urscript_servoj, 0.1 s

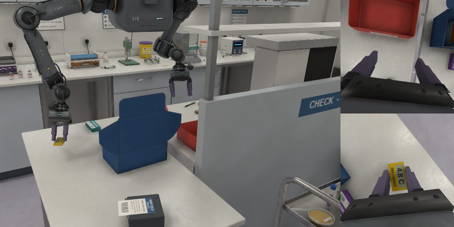R joints 36 79 -119 102 24 -35 -73, 246 -511 93, 47 -21 -86, -40 -91 0, 39. L joints -40 -5 -34 135 69 -59 129, 236 129 225, 37 -6 -93, 0 -100 7, 94. Torso joints 728. Base. Camera 1613 -672 725, -82 44 -36, 46 89 3
servoj([0.6333, 1.3704, -2.0857, 1.7803, 0.4216, -0.6058, -1.2755]) # right
rq_move(150) # right
servoj([-0.7001, -0.0879, -0.5931, 2.3594, 1.1993, -1.0375, 2.2521]) # left
rq_move(0) # left
set_torso([0.728])
set_base([0.000, 0.000, 0.0000])

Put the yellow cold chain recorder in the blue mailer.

servoj([0.7128, 1.3551, -2.1302, 1.8707, 0.4447, -0.6467, -1.4106]) # right
rq_move(254) # right
servoj([-0.6993, -0.0899, -0.5947, 2.3610, 1.2059, -1.0366, 2.2450]) # left
set_base([0.000, 0.000, -0.0001])
